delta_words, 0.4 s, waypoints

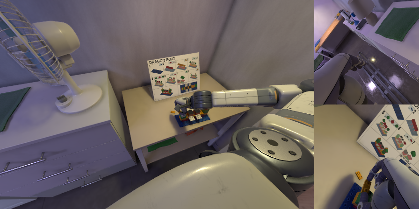R 134 506 394, 0 100 0, -37 0 93, 16, tips 17 25 107, 17 67 108, 7 45 62, -10 43 56, -22 41 51. L -345 79 41, -1 100 -6, 100 2 4, 96, tips 15 12 123, 21 -106 124, 4 -106 125, -13 -107 122, -28 -104 102. Base. Head -29 48. Camera 601, 0 74 67, 100 0 0

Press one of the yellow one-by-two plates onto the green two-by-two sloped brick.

R right 23 up 1 cw 6 close 15t500504498i501494498m500500500r500500500l501499501 L right 0 B500500500 E500500
